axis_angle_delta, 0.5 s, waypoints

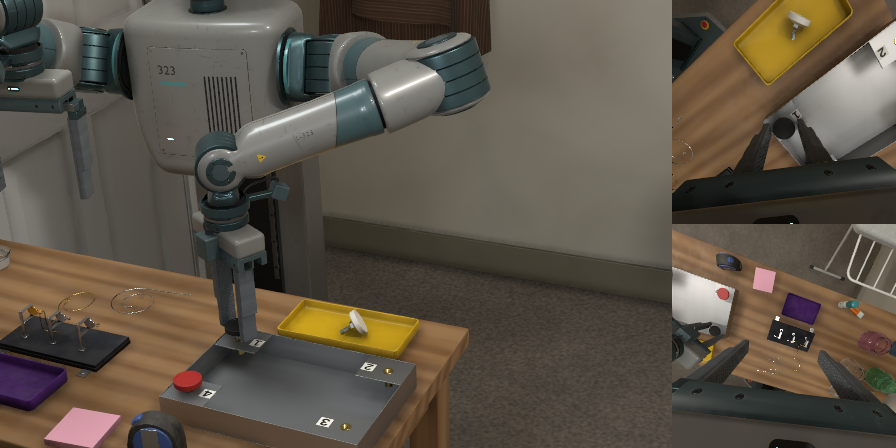R 602 -52 292, 0 0 -100, 0 -100 0, 128. L 557 203 66, 0 0 -100, 64 77 0, 49. Camera 1881 756 904, -86 -26 -43, -26 96 -5

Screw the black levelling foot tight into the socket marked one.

right position: 0.0 0.0 0.0
left position: 0.0 0.0 0.0; rotation: 0.00 0.00 1.00 71.6
